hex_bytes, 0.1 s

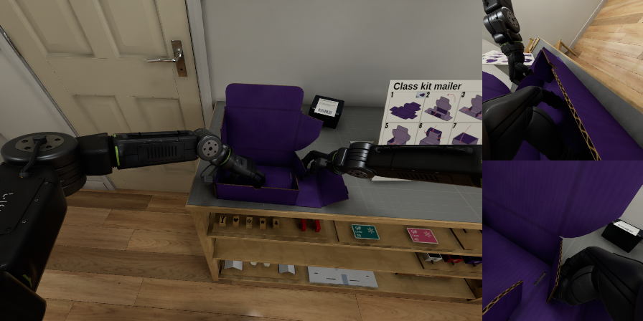R 198 507 435, -39 92 0, -2 -1 100, 7, tips 12 29 105, 20 48 105, 5 48 105, -8 34 56, -18 33 50. L 14 518 404, 4 98 19, -100 3 8, 81, tips 13 11 102, 20 -86 105, 5 -90 105, -9 -34 55, -18 -32 50. Base. Head 6 46. Camera 531, 0 72 69, 100 0 0

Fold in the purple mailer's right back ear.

8947FB8157B974A85EE808008008008008008008008008008008008008008008008008008008008008001CB800800800800800800800800800800800800800800800800800800800800
